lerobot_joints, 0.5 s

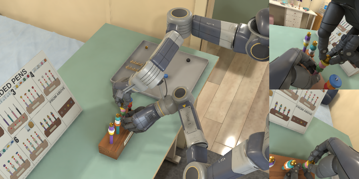R joints 16 87 -90 87 52 -101 107, 544 -84 157, 0 1 -100, 77 -64 0, 5, tips 15 36 125, 24 56 126, 6 58 125, -10 41 61, -21 40 55. L joints -14 38 -61 78 -30 -94 151, 539 -81 86, 74 -36 -57, -43 -90 0, 6, tips 15 -37 124, 21 -58 125, 4 -58 126, -12 -53 122, -27 -54 109. Torso joints 628. Base. Camera 393 808 1111, 9 -71 -70, -99 -12 0
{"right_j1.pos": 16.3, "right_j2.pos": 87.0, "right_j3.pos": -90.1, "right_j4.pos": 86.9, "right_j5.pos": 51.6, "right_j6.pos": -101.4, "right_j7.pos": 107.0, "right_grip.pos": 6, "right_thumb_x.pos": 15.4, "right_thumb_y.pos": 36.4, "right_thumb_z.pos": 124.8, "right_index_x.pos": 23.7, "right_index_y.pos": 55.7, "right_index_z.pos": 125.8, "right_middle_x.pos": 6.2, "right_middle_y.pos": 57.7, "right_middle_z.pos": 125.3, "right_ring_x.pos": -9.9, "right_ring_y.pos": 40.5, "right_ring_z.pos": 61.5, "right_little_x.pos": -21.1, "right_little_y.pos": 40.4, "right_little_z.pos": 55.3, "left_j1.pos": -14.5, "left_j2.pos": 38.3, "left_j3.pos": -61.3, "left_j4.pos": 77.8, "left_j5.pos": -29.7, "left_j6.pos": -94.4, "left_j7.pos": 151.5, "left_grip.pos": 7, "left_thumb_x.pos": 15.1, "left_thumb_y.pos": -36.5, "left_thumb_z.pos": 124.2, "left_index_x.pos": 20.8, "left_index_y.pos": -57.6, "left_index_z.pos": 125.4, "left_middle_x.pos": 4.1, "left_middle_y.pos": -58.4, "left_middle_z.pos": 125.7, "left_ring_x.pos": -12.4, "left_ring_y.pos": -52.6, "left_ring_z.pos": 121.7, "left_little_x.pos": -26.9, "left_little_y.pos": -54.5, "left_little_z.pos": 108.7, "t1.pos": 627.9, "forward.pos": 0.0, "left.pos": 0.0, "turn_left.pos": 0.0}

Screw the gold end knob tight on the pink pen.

{"right_j1.pos": 18.8, "right_j2.pos": 95.0, "right_j3.pos": -98.3, "right_j4.pos": 90.2, "right_j5.pos": 59.3, "right_j6.pos": -90.3, "right_j7.pos": 104.4, "right_grip.pos": 16, "right_thumb_x.pos": 15.2, "right_thumb_y.pos": 30.4, "right_thumb_z.pos": 125.2, "right_index_x.pos": 23.8, "right_index_y.pos": 62.7, "right_index_z.pos": 125.8, "right_middle_x.pos": 6.2, "right_middle_y.pos": 63.5, "right_middle_z.pos": 125.2, "right_ring_x.pos": -10.0, "right_ring_y.pos": 40.7, "right_ring_z.pos": 61.4, "right_little_x.pos": -20.6, "right_little_y.pos": 40.4, "right_little_z.pos": 55.2, "left_j1.pos": -14.5, "left_j2.pos": 38.1, "left_j3.pos": -61.1, "left_j4.pos": 78.0, "left_j5.pos": -30.0, "left_j6.pos": -94.4, "left_j7.pos": 151.3, "left_grip.pos": 0, "left_thumb_x.pos": 17.1, "left_thumb_y.pos": -49.3, "left_thumb_z.pos": 120.0, "left_index_x.pos": 19.8, "left_index_y.pos": -48.6, "left_index_z.pos": 121.5, "left_middle_x.pos": 4.3, "left_middle_y.pos": -55.1, "left_middle_z.pos": 124.5, "left_ring_x.pos": -12.4, "left_ring_y.pos": -52.9, "left_ring_z.pos": 121.7, "left_little_x.pos": -27.1, "left_little_y.pos": -55.4, "left_little_z.pos": 108.7, "t1.pos": 627.4, "forward.pos": -0.2, "left.pos": -0.1, "turn_left.pos": 0.0}
